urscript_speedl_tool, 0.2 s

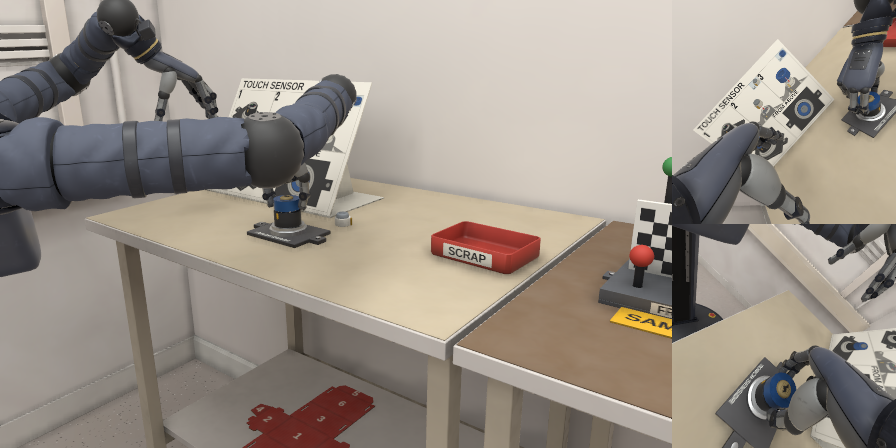R -101 292 1073, 0 100 -1, -86 1 51, 51, tips 15 14 124, 23 80 126, 6 80 126, -10 41 61, -22 40 55. L -307 147 1199, 0 100 0, -82 0 -57, 96, tips 15 12 123, 21 -106 124, 4 -106 125, -13 -107 122, -28 -104 102. Base. Camera 1209, -1 30 95, 100 3 0

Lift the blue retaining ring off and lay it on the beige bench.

speedl(in_tool([0.002, 0.001, 0.005, -0.02, 0.00, 1.83]), a=5) # right
rq_move(120) # right
set_thumb([0.000, 0.000, 0.000]) # right
set_index([0.000, 0.000, 0.000]) # right
set_middle([0.000, 0.000, 0.000]) # right
set_ring([0.000, 0.006, 0.013]) # right
set_little([0.006, -0.004, 0.017]) # right
speedl(in_tool([0.000, 0.000, 0.000, 0.00, 0.00, 0.00]), a=5) # left
rq_move(0) # left
set_thumb([0.000, 0.000, 0.000]) # left
set_index([0.000, 0.000, 0.000]) # left
set_middle([0.000, 0.000, 0.000]) # left
set_ring([0.000, 0.000, 0.000]) # left
set_little([0.000, 0.000, 0.000]) # left
set_base([0.000, 0.000, 0.00])
